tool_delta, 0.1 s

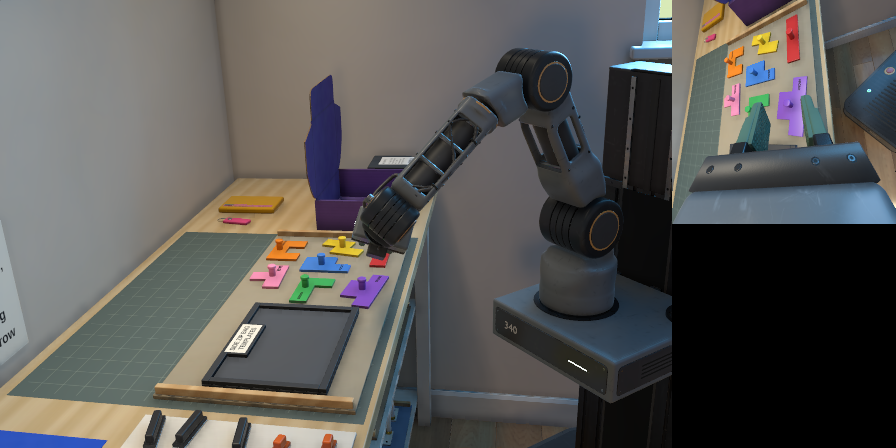R 49 489 1228, -7 53 84, 95 30 -11, 40. Base. Camera 1451, -2 35 94, 100 6 0

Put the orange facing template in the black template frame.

R504487519485493508493 B500500500
